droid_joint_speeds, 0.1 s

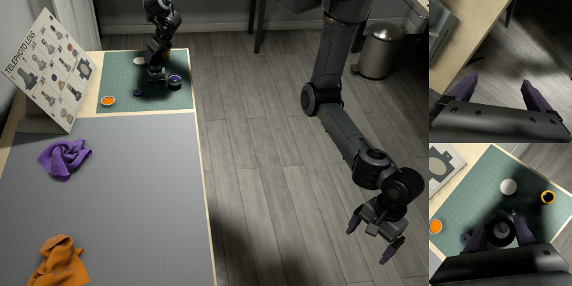R joints 50 67 -102 113 -55 -58 16, 296 -425 101, 20 -42 -89, -90 -44 0, 55. L joints 2 -2 73 102 27 -97 87, 152 621 127, 12 4 -99, 12 -99 -3, 94. Torso joints 599. Base. Camera 773 876 1008, -36 -60 -71, -87 49 4

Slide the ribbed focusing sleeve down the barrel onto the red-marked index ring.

[-0.06, -0.02, -0.10, -0.16, 0.40, 0.10, -0.37, 0.45, 0.00, -0.01, 0.00, 0.01, 0.00, 0.00, 0.00, 0.00, 0.000, 0.000, 0.000, 0.00]
